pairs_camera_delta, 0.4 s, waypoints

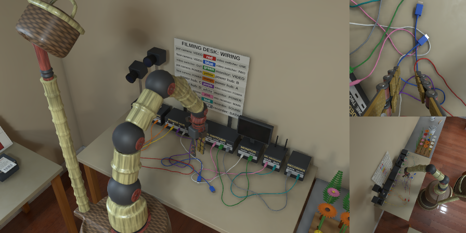R 119 182 1825, 2 78 63, -79 40 -47, 32. Base. Camera 2271, -1 -78 -63

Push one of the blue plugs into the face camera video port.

position x=+6 y=+23 z=-41 rotation rx=+0.6 ry=+23.5 rz=+18.9 | base forward=+0 left=+0 turn_left=+0.0
